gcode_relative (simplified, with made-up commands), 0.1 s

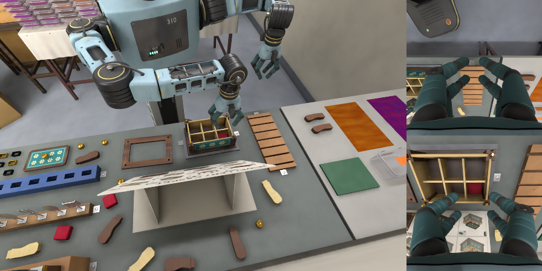R 428 87 138, 0 0 -100, 30 96 0, 49, tips 19 -33 131, 19 32 131, -19 32 131, -19 -32 131. L 314 341 180, 0 -1 -100, 31 95 -1, 15, tips 19 16 131, 19 -16 131, -19 -16 131, -19 16 131. Base. Camera 786 -194 691, -50 27 -82, 47 88 -1

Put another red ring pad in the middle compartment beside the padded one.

T1 G91 G1 X-1.5 Y-8.1 Z19.7 A0.0 B0.0 C-2.5 S53.0
T2 G91 G1 X0.0 Y0.0 Z0.0 A0.0 B0.0 C0.0 S15.5
